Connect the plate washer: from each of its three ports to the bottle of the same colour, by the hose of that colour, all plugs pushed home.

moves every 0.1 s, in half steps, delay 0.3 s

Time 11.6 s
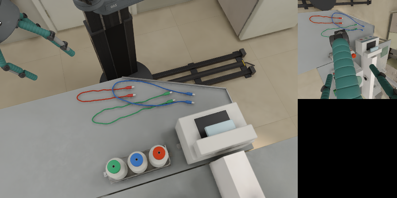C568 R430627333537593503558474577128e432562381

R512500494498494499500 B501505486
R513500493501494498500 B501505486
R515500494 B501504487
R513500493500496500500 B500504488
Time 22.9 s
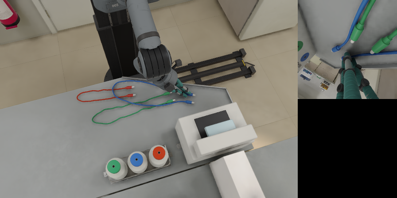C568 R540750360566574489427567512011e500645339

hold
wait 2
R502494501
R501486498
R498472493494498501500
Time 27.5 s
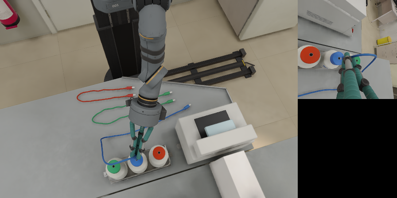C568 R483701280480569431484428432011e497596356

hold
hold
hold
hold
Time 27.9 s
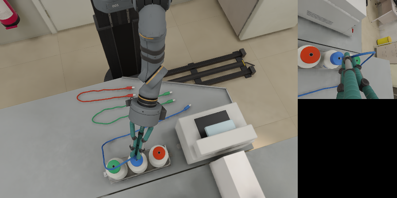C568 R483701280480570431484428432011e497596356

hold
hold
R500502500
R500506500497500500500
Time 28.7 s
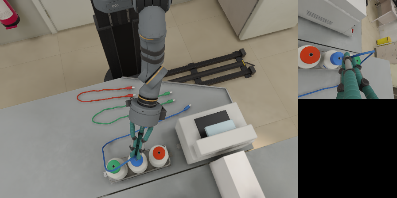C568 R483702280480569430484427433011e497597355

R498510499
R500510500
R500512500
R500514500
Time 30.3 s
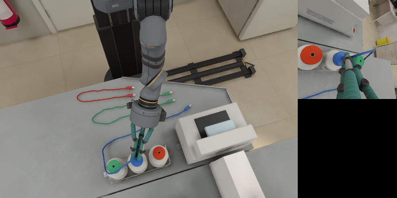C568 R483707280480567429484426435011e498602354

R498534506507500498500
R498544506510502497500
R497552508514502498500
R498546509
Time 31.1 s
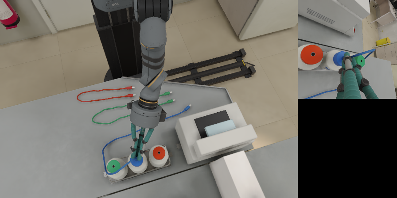C568 R483708280480567428484426435011e498604352

R499492502499500502500
hold
hold
R498496499500500500513
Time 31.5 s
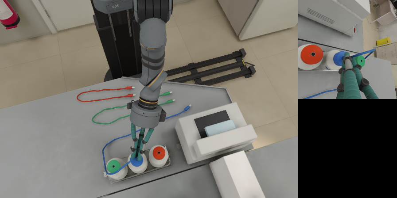C568 R483708280480567429484426434011e498603353

R500498497
R500500497
R500504500
R502500507
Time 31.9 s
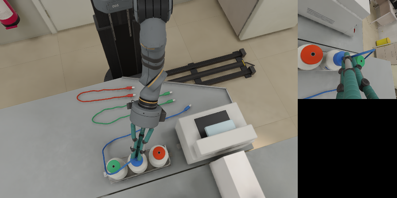C568 R483707279480567429485426435015e498603353

R505492516
R507482528
R511478538500500497500
R516478548500500493500
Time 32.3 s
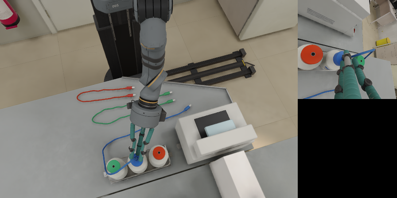C568 R484707280480567428485426435024e498603353

R519482555500500487500
R519494555499500474500
R522510554499500462500
R523522553502500451500
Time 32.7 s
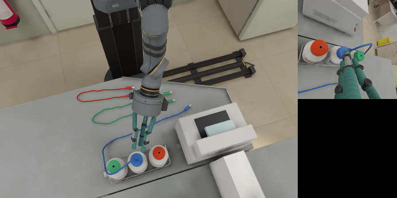C568 R486702289483567428482426435024e499597358

R527532553506500446500
R530536553510500444500
R533536553515500444500
R534538551521500446500
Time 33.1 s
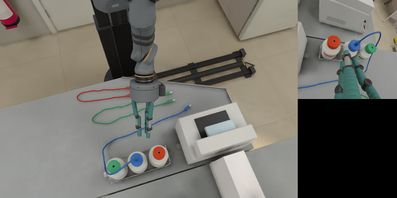C568 R491704301503570428461435435024e492594361

R534540551527500448500
R535540549530500450500
R535540547535500454500
R538542546542500459500
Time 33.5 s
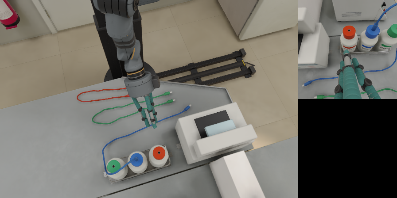C568 R499712312530571437439463430024e478600356

R540542543546502462500
R541544542549502469500
R542544537551502476500
R545544534555502481500
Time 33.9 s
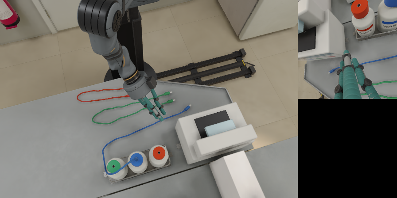C568 R507721322553572456433505426024e466608348

R544546531555504487500
R547546528555504494500
R549544522554504498500
R545538517549504502500
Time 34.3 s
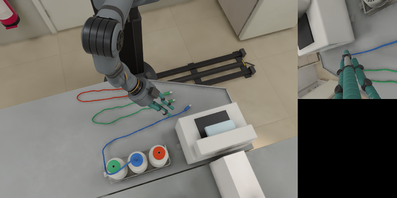C568 R517730330565574484435544437024e467616338

R537532514542504504500
R526522509529504505500
R516514505518504503500
R508506503509502502500
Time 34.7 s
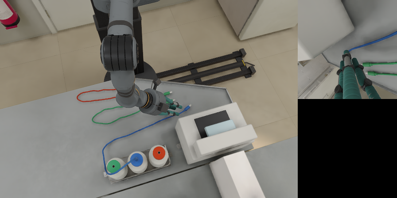C568 R526739335566574511434564460024e477624332

hold
hold
R507506500
R515512504
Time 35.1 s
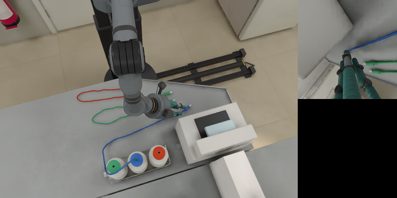C568 R529742336564574519433567469024e481629332

R524522508
R528528509
R525526507
R516522505
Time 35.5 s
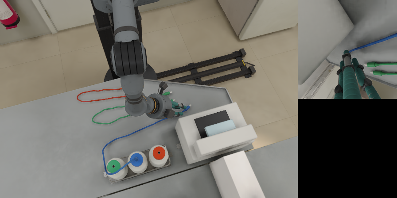C568 R531744336565574519433567469024e482630332

R509518502
R506512502
R506508499500502500496
hold
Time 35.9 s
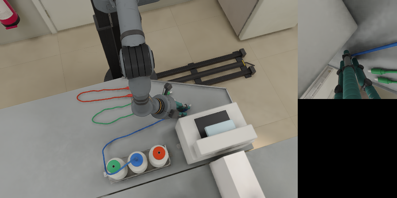C568 R536749338565574519433567469024e487636333

R506508499500500500477
hold
hold
hold
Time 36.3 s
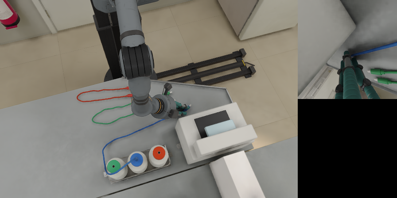C568 R536749338565574519432567469019e487637333

hold
hold
R503502500
hold
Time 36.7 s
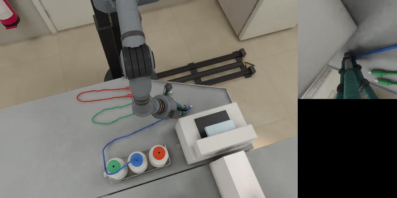C568 R536750338564574519432567469012e487637333

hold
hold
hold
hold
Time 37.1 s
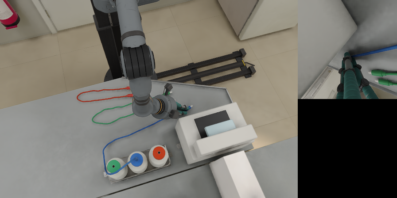C568 R537750338565574519433567469011e487637333

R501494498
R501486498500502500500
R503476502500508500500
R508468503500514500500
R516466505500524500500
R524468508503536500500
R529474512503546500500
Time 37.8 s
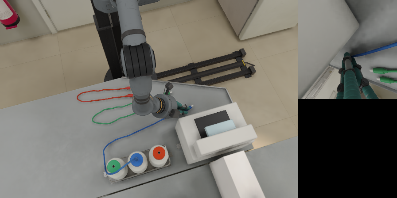C568 R537747338565574517432567471011e488634333

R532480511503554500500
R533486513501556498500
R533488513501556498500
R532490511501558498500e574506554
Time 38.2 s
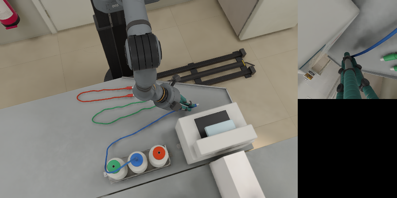C568 R542740339567574501427567490012e493627336

R532492511503558500500
R533494513501558498500
R533494513501558498500
R533496513501560498500
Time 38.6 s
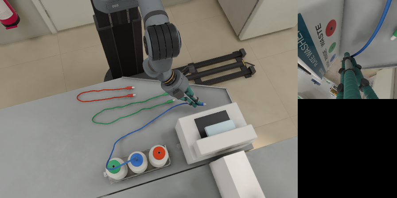C568 R549737342563574474430568522011e507627344

R535500514500560500500
R535502514498560499500
R535502514500560497500
R535504514500558497500
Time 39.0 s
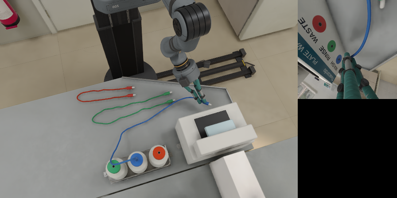C568 R555736345548574452446567550010e529626362

R535506514500558497500
R533508510500552497500
R532508504500542497500
R526508492500530497500
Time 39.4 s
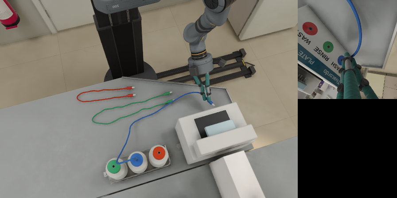C568 R562737348524574437472568568010e552625388

R519506485501518498500
R511504483501508498500
R507502488
R503500492
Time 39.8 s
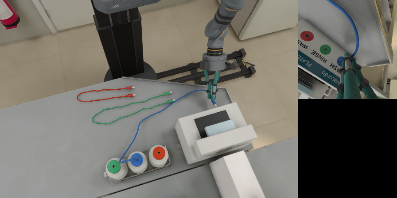C568 R568738349504573432495569573010e561626402

hold
hold
hold
R500502497500502500500
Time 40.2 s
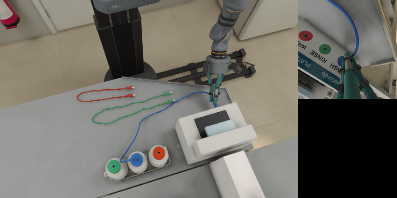C568 R569739346502573432498568573010e562627401

R502502494504504501500
R504500491506506502500
R506500489
R503500490
R503500490
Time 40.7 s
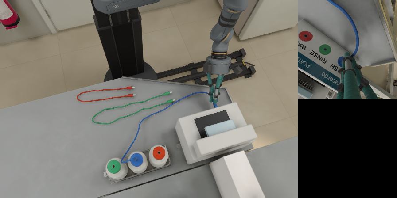C568 R569739345501574433498567574010e561627401

R504498488
R505498484
R505500484
R505500481498500499500
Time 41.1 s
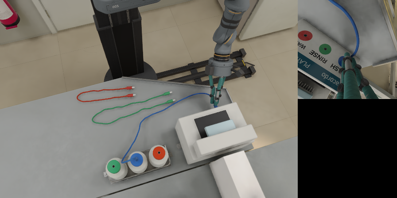C568 R570739344499575434499566575010e561626399

R507500478497500498500
R505498476
R508498473494500498500
R509498469
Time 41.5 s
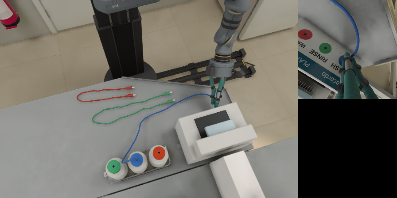C568 R571739342499575434499566575010e561626398

R500502497500500500500
hold
hold
hold
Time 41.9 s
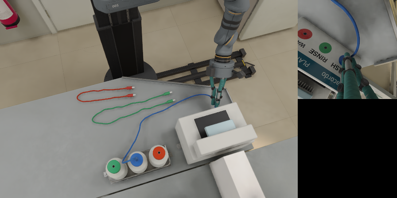C568 R571739342499575434499566575010e561627398

hold
hold
R503500482498500499500
R506498469495500496500
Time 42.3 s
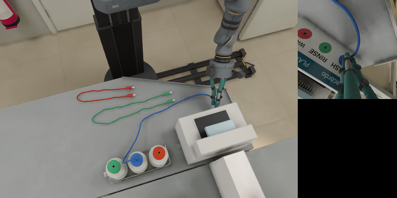C568 R571739342499575434499566575010e561626398

R510498457
R510498450492500497500
R511498453
R509498459
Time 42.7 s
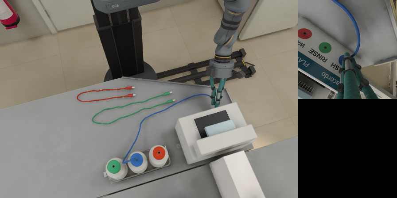C568 R571739342500575434499566575010e561627398

R505498481496502499500
R498498503499502502500
R497500508
R495500506
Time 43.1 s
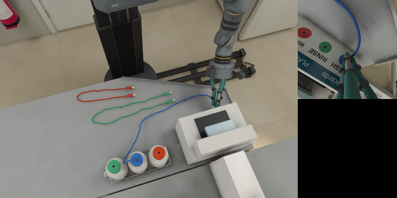C568 R571739341500575434499566575010e560627397

hold
hold
R498500503503500500514
R502500501
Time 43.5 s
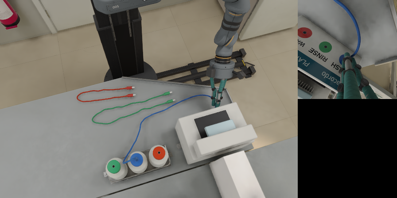C568 R571739341500575434499566575010e561626398

hold
hold
R500494503
R500484510
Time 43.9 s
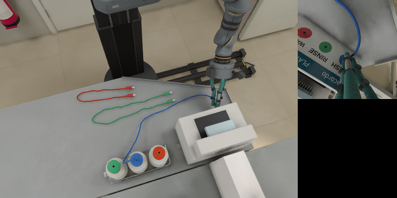C568 R571739341500575434499566575015e561626397

R498468519
R496458525500498500500
R491454526497490500500
R477458523499482502500
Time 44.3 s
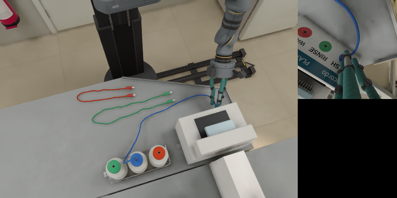C568 R572738342500576434499566576024e561624398

R459468511499468502500
R444482500500456500500
R435496496500448500500
R431504495501442498500
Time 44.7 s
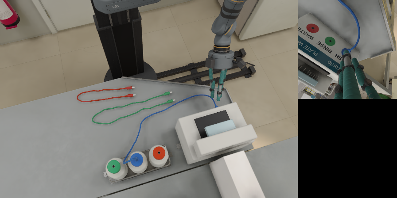C568 R569728347505575434493566575024e559614401

R430510497503438500500
R428510495501438498500
R428514495501438498500
R428516495502438497500
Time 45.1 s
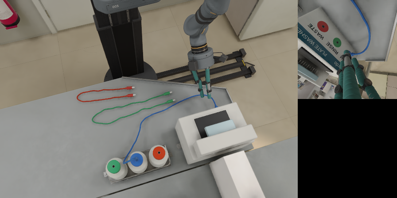C568 R556726347528575440466566567024e543613382

R428520495502436497500
R427522497500436497500
R427524497500436497500
R426528499501436498500
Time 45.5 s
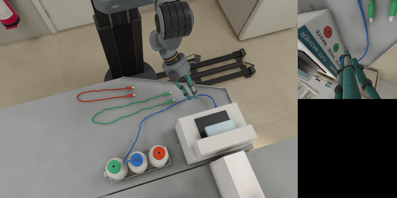C568 R541728347552575459441566546024e507620351

R426532499502438501500
R427536497502438501500
R432536496499444502500
R442532496499454502500
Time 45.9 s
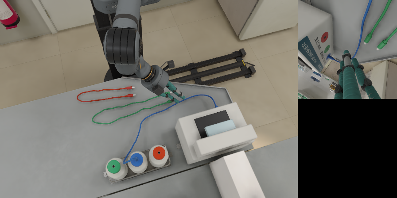C568 R526733347566574487428568515024e476624336

R460522497499466502500
R476514499500478503500
R489506502
hold
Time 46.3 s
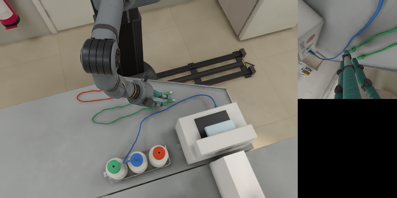C568 R512740346566573514428568485024e463627331

R500500500500500500500
hold
hold
R506506502
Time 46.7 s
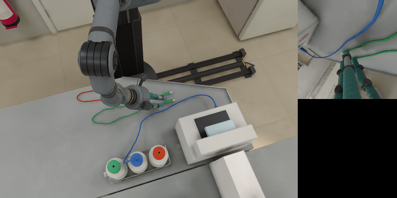C568 R509742346564574521429567479024e462628330

R512514507
R522522511
R525528514497500500500
R523528510
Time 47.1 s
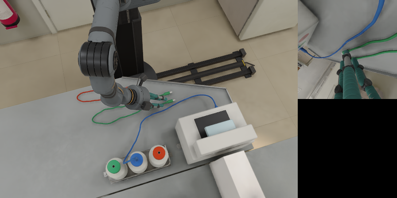C568 R509742346564574521429567478024e462629330

R517524508
R509516504
R507510500500500500496
R505508496
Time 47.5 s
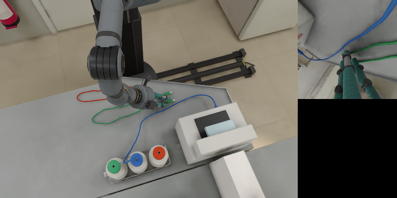C568 R514748349564574520429567478024e467634331

R506508492500500500476
hold
hold
hold
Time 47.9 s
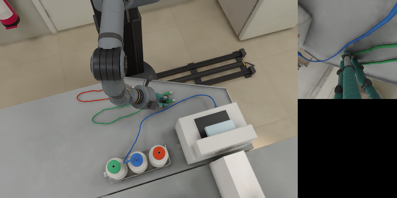C568 R515749349564574520429567478023e468636331

hold
hold
hold
hold
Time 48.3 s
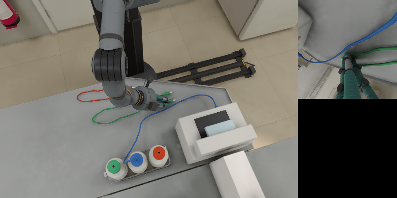C568 R516750348564574520429567478011e469637331

hold
hold
R503496500
R501486498
